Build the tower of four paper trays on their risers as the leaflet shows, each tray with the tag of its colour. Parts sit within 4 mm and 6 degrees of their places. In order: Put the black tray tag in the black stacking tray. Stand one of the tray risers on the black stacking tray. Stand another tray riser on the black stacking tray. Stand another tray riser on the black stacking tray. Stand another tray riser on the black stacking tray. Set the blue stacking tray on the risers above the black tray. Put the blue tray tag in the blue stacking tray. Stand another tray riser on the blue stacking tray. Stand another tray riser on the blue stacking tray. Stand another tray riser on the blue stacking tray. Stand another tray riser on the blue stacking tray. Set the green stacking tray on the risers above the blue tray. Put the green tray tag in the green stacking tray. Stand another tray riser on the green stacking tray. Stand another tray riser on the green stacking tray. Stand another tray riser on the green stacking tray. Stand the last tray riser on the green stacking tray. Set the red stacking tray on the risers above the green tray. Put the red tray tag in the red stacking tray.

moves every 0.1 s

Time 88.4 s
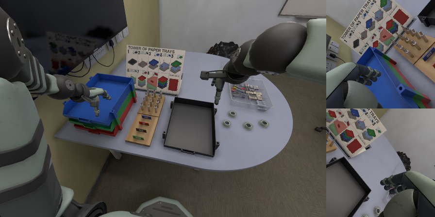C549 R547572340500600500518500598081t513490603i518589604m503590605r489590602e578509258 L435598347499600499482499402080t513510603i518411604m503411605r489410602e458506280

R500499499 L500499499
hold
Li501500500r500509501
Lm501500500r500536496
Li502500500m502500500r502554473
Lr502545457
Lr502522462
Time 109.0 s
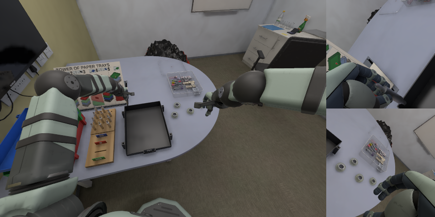C549 R546597340500600500508500600030t513518605i520560605m505561605r491534555e582516267 L441640399500600500509500400001t512467603i520447606m505458603r492466551e435550317

L557499503500512500500
L557499503500512500500
L556500502500512500500m500499501r500499498
L556500503500512500500
L556500503500511500500
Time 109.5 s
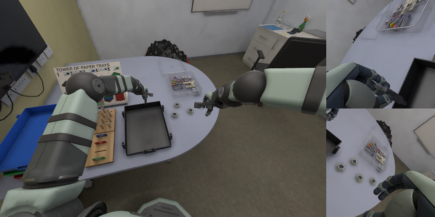C549 R546597340500600500508500600030t513518605i520560605m505561605r491534555e582516267 L474641402499600500484500401002t512467603i520447606m505457603r492465548e451554320

L554499503501511500500
L548499502501510499500r500499499
L539500501500508499500
L527500500500506500500
L518500500501504500500
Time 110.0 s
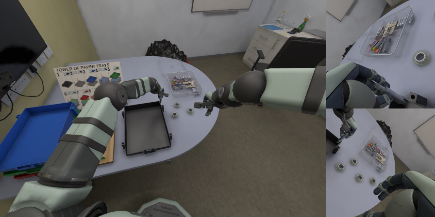C549 R546597340500600500508500600030t513518605i520560605m505561605r491534555e581516267 L497641404500600500469500405002t512467603i520447606m505457603r492464547e463561320

L508499499
L502499499
L499499498500500500500i498513495m501498501
hold
L498500498501500499500
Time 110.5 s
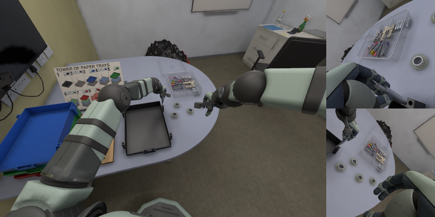C549 R546597340500600500508500600030t513518605i520560605m505561605r491534555e582516267 L499641404500600500467500406002t512467603i520448606m505457603r492464547e465563320

L495505497504500493500i498512496
L493509495508500487500
L494507495506500489500
L497504497i497514495
L500504498
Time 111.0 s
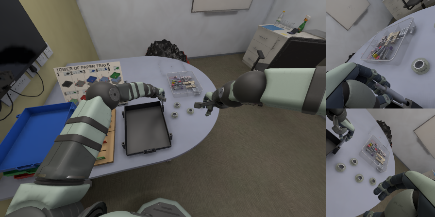C549 R546597340500600500508500600030t513518605i520560605m505561605r491534555e582516267 L498644403513599508468512406002t512467603i521447606m505457604r492464547e457562321

L501506499
L500511499t503490496i497513495m500498501
L499514498
L499510498
L499505498
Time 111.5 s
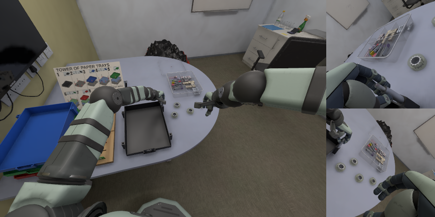C549 R546597340500600500508500600030t513518605i520560605m505561605r491534555e582516267 L498650403513599508468512406002t512467603i521448605m505457604r492464547e458566321

hold
hold
L500500499
Lt504489497i497512496m500497502
hold
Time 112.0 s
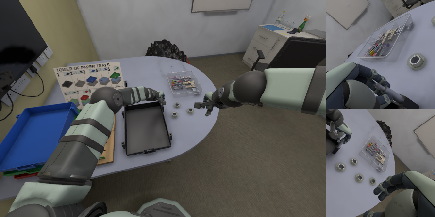C549 R546597340500600500508500600030t513518605i520560605m505561605r491534555e582516267 L498651403513599508468512406002t512467603i521448605m505457604r492464547e458567322

Lt503492497i498509497m500498501
Lt501498499i499504499m500500499
L499499499t500501499i500500499
Lt500501500
L500498498t500501500i500499500m500499500
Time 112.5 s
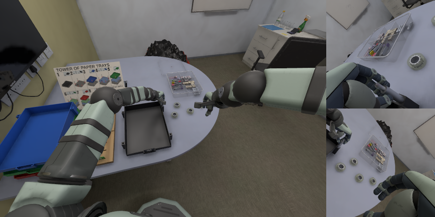C549 R546597340500600500508500600030t513518605i520560605m505561605r491534555e582516267 L498651403513599508468512406004t512468603i521446605m505457603r492464547e458567321

L500498498t500501500m500498500
Lt500503500i500498500m500495501
Lt500507500i500494499m500488501r500501502
L500496499t500511501i499492500m500486502r500501504
L499482499t500513501i499490500m500485501r500501504
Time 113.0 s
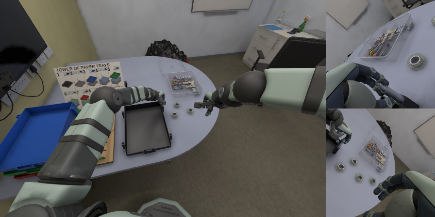C549 R546597340500600500508500600030t513518605i520560605m505561605r491534555e582516267 L498650403513599508468512406015t512473604i521442605m505449604r492465548e458566321

L497468498500499500500i499494500r500501505
L484464497500497501500t500506500i499498500r500501505
L470470496499494501500i500501500
L457484495499492501500
L448497495498491501500r500500501
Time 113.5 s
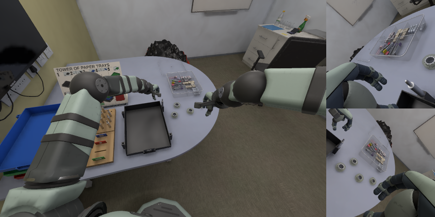C549 R546597340500600500508500600030t513518605i520560605m505561605r491534555e582516267 L489636402512599508473511404035t512484604i520435605m505437605r492466555e450552319

L445505495498490502500e471496498
L445505495498490502500e471498497
L445505494498490502500e475499497
L445505494498489502500
L446505494498489501500
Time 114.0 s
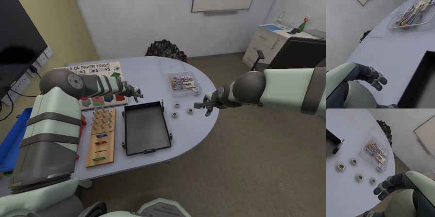C549 R546597340500600500508500600030t513518605i520560605m505561605r491534555e582516267 L457639399507600506493507400035t512484604i520436605m505437605r492466555e436549317

L446505495498490501500
L445505495498490502500
L446505495498490502500
L446505494498490502500
L446505494498490502500
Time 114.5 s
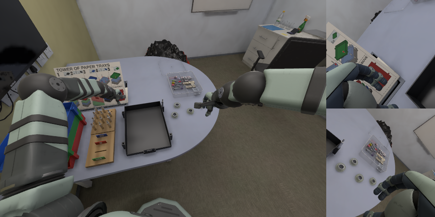C549 R546597340500600500508500600030t513518605i520560605m505561605r491534555e582516267 L428643397503600503512503401035t512484604i520436605m505437605r492466555e425551314

L446505494498490502500
L448504495498490502500
L454504495498491502500
L462503496499493501500
L473501497500495501500
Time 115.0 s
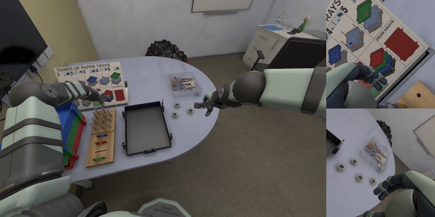C549 R546597340500600500508500600030t513518605i520560605m505561605r491534555e582516267 L404645395501600500527500404035t512484604i520436605m505437605r492466555e417556312

L483500497500496501500
L493499498
hold
hold
L503508499t500499500i500502500m500501500
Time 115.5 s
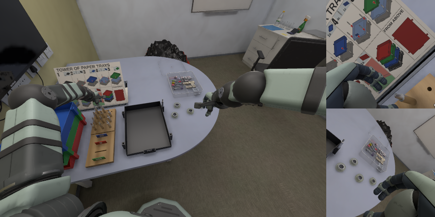C549 R546597340500600500508500600030t513518605i520560605m505561605r491534555e582516267 L397646394500600500531500405035t512484604i520436605m505437605r492466555e416557312

L504517499t500495500i500505500m500504500
L503520499i500505500
L501517499i500505500m500504500
L501514498t500496500i500505500m500504500
L501510499i500505500m500504500
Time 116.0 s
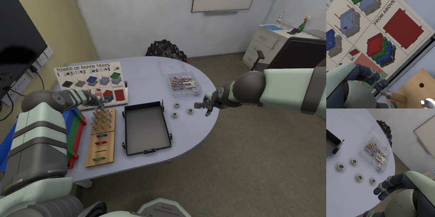C549 R546597340500600500508500600030t513518605i520560605m505561605r491534555e582516267 L398655394500600500531500405025t512479604i520442605m505441605r492466555e417564314

L501505499t500496500i500505500m500504500
L501502498t500496500i500506500m500504500
L500500499t500496500i500506500m500504500
L500500499t500496500i500506500m500504500
L501500499t500496500m500504500
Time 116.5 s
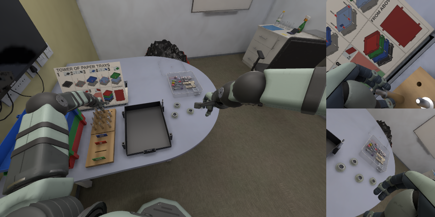C549 R546597340500600500508500600030t513518605i520560605m505561605r491534555e582516267 L398657394500600500531500405013t512474604i520450606m505447605r492466555e418566314

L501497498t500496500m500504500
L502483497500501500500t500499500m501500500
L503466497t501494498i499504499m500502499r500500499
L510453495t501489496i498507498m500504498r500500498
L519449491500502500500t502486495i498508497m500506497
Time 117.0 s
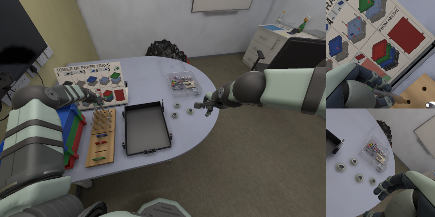C549 R546597340500600500508500600030t513518605i520560605m505561605r491534555e582516267 L399648394500600500530500405007t513471604i520453606m505449605r492466555e417556312

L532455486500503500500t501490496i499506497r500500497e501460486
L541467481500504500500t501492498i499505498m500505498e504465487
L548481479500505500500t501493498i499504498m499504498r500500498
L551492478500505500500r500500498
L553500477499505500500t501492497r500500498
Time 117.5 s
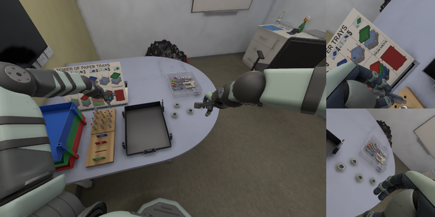C549 R546597341500600500508500600030t513518605i520560605m505561605r491534555e582516268 L421631385500600500523500403006t512471604i520454605m505450604r492466551e419537306

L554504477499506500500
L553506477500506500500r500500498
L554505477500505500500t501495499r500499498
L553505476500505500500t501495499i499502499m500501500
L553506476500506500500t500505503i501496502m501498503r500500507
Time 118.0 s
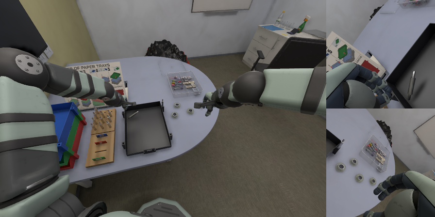C549 R546597340500600500508500600030t513518605i520560605m505561605r491534555e582516268 L449634373500600500513500401000t513464602i519457604m504454603r492466548e431532307

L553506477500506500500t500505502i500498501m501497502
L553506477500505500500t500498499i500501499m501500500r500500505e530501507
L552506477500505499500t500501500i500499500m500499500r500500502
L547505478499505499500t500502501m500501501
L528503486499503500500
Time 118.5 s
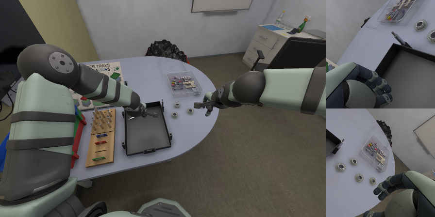C549 R546597340500600500508500600030t513518605i520560605m505561605r491534555e582516268 L474637363500600500504500400000t513466603i520455604m505452604r492466555e447532310

hold
hold
L498499500
L495503504500497500500t500503500i500496500m500497500
L487511514500492500500t500506500i500493500m500493500
